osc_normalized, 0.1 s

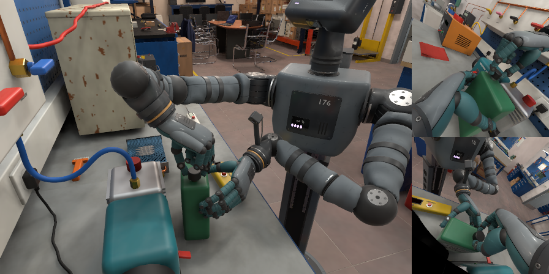R 447 -169 183, 0 0 -100, -44 90 0, 12, tips 15 27 124, 15 64 126, 6 45 63, -10 43 57, -22 41 52. L 415 -173 112, 53 -79 -30, -83 -55 -1, 96, tips 17 12 122, 22 -113 119, 5 -109 125, -11 -109 121, -28 -103 103. Camera 818 71 506, -76 -44 -48, -49 87 -1

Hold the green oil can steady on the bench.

[-0.001, -0.003, -0.007, 0.000, 0.000, 0.000, 1.00, 0.000, 0.000, 0.000, 0.000, 0.000, 0.000, 0.000, 0.000, 0.000, 0.000, 0.000, 0.000, 0.000, 0.000, 0.000, 0.000, 0.000, 0.000, 0.000, 0.000, 0.000, -0.94, 0.000, 0.000, 0.000, 0.000, 0.000, 0.000, 0.000, 0.000, 0.000, 0.000, 0.000, 0.000, 0.000, 0.000, 0.000]
